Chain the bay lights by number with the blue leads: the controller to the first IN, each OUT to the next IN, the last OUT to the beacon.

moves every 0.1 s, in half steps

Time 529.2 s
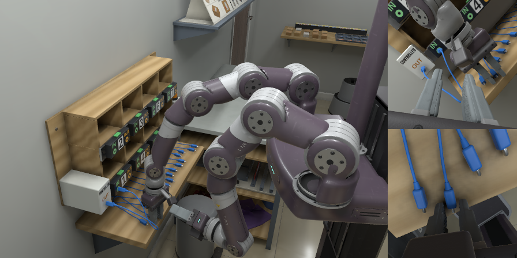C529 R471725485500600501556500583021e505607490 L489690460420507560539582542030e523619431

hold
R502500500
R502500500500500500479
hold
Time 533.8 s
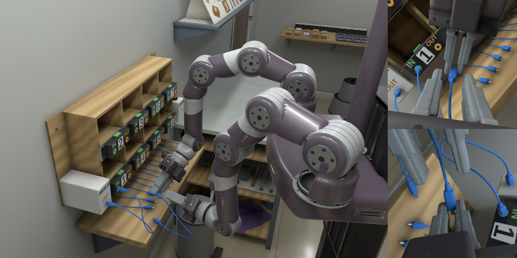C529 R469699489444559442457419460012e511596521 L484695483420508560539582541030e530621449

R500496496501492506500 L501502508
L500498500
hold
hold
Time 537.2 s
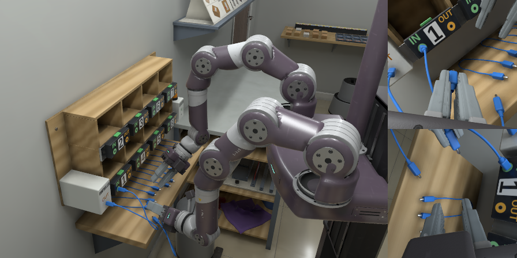C529 R469696502435569468430429489028e512587520 L467700473423511562553565554012e519625434

R510514497477604471500 L448510402534504467500
R511520477474606483500 L450510408534504467500
R508520465470608497500 L462508424527504473500
R508520459469608511500 L474504445518502482500
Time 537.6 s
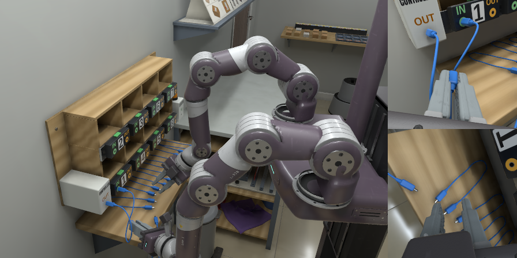C529 R471700498434575504439444556028e511587497 L456702454428513568567537564012e512627413

R509522457468606521500 L485500470509500489500
R511522455467602527500 L497500490
R513522455463602524514
R515524451456600519500 L502498502500500500500
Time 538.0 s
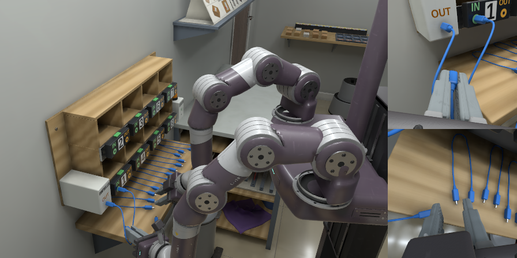C529 R472705489438570535507461592042e516596472 L455703450428514568569531566012e511627410

R517528450450598513500
R517528450451596511500
R515522457459580510500
R511514469473556507500
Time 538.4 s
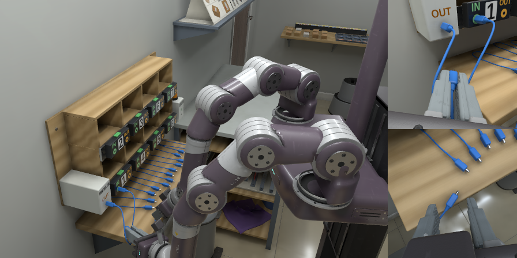C529 R475711478459580544568495573042e517599463 L454703450428514568569531566012e511627410

R508506485486532502500
R506502497496514500500
hold
R502498502500500500500
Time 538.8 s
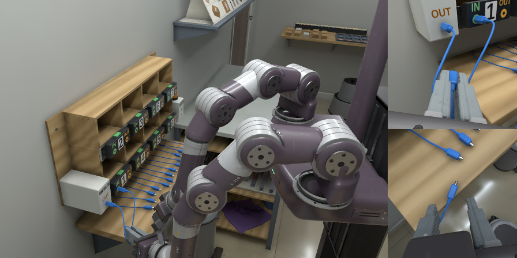C529 R476712476465582545578499562042e517600462 L454703450428514568569531566012e511627410

R502498502
hold
hold
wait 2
R504498504 L502498504
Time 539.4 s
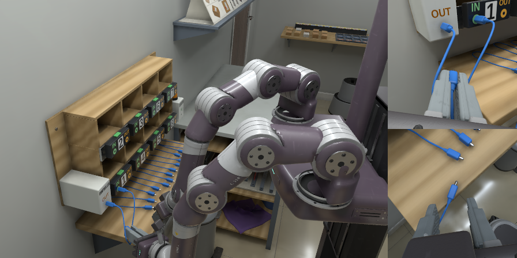C529 R476712476465582545578499563042e517599462 L454703450428514568569531566012e511627410

hold
hold
hold
R493520513500514500486
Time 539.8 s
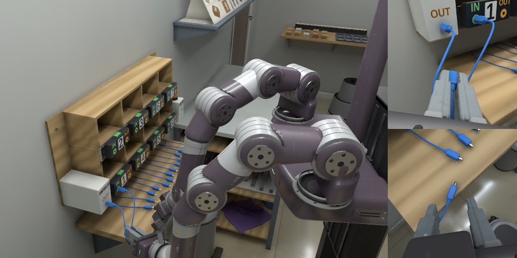C529 R476712476465582545578499563042e517599462 L454703450428514568569531566012e511627410

R481542526500526502500
R476552532500532502500
R477550528500530502500
R488534519500518502500
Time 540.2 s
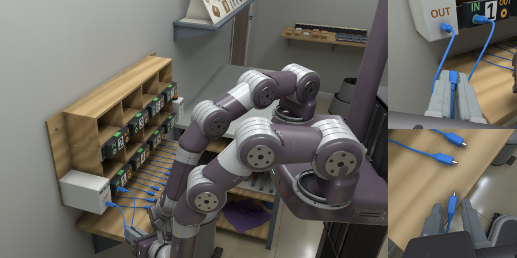C529 R471722482474582552589500545028e515613467 L454703450428514568569531566012e511627410

R497514510 L504496500
hold
R502504504500500500472
hold
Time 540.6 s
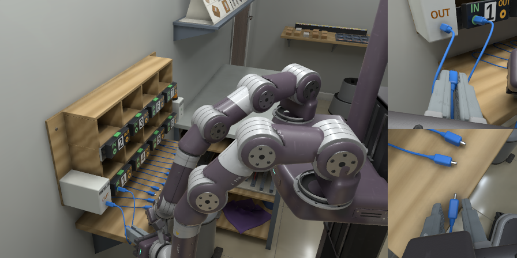C529 R471723482475582552591501542026e515616467 L455702450428514568569531566012e511627410

hold
hold
hold
hold
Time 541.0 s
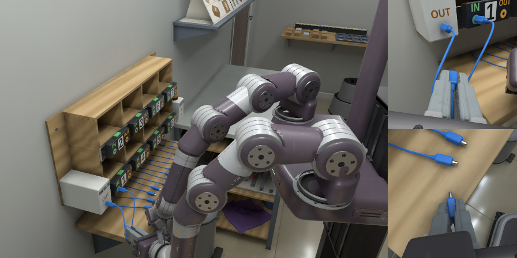C529 R470723482475582552591501542012e515616467 L454703450428514568569531566012e511627410

hold
hold
hold
hold
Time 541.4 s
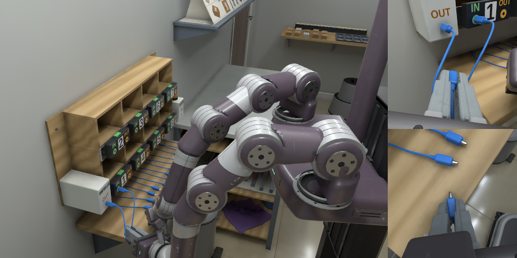C529 R470723482475582552591501542012e515616467 L454703450428514568569531566012e511627410

R506496505500498504500 L516498498
R506486505499494510500 L535498490
R501468508500482514500 L564498481
R500454514507468513500 L589494473
